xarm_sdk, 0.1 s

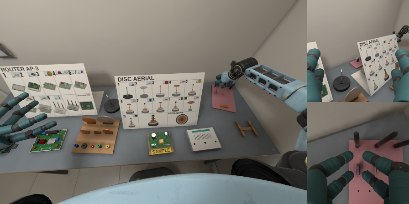R 574 -523 942, 42 -18 -89, -40 -92 0, 13, tips 19 -14 131, 19 15 131, -19 14 130, -19 -15 131. L 339 301 1181, 71 -70 -7, -70 -71 7, 112, tips 19 66 131, 19 -66 131, -19 -66 131, -19 66 131. Base. Camera 124 -11 1457, 57 -8 -81, -14 -99 0
right.set_servo_cartesian([574.1, -522.8, 942.0, -179.8, -26.8, -23.4])
right.set_gripper_position(99)
right.move_thumb(18.7, -14.3, 130.8)
right.move_index(18.6, 14.9, 130.7)
right.move_middle(-18.6, 14.5, 130.4)
right.move_ring(-18.6, -14.7, 130.7)
left.set_servo_cartesian([339.2, 300.8, 1181.1, 137.2, -84.3, -2.0])
left.set_gripper_position(850)
left.move_thumb(18.6, 66.1, 131.0)
left.move_index(18.6, -66.1, 131.0)
left.move_middle(-18.6, -66.1, 131.0)
left.move_ring(-18.6, 66.1, 131.0)
base.move(0.0, 0.0, 0.0)

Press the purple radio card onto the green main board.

right.set_servo_cartesian([573.2, -521.4, 924.1, -179.9, -27.0, -23.3])
right.set_gripper_position(100)
right.move_thumb(18.7, -13.9, 130.7)
right.move_index(18.6, 15.0, 131.3)
right.move_middle(-18.6, 14.6, 131.0)
right.move_ring(-18.6, -15.4, 131.3)
left.set_servo_cartesian([339.3, 301.0, 1181.0, 136.1, -84.3, -0.8])
base.move(-0.1, 0.0, 0.0)
